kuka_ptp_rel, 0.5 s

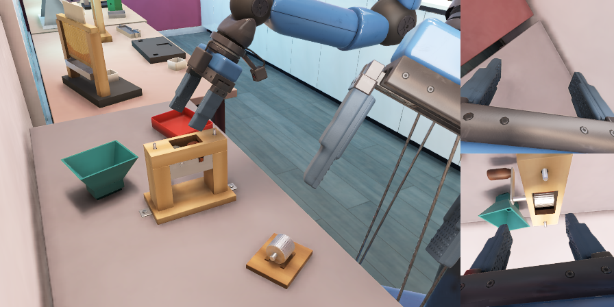R joints -7 -1 108 4 -71 -11, 551 -141 187, 58 14 -81, -29 95 -5, 74. L joints 17 -2 135 0 -98 -137, 473 339 321, 56 18 -81, 75 -53 40, 94. Torso joints 830. Base. Camera 631 536 504, -20 -84 -51, -97 24 -1

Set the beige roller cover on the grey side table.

R: PTP_REL {A1 -2.39, A2 0.25, A3 -8.52, A4 -1.78, A5 10.39, A6 6.65}
R: GRIP(56.2)
L: PTP_REL {A1 0.05, A2 -0.06, A3 0.08, A4 0.04, A5 0.00, A6 -0.03}
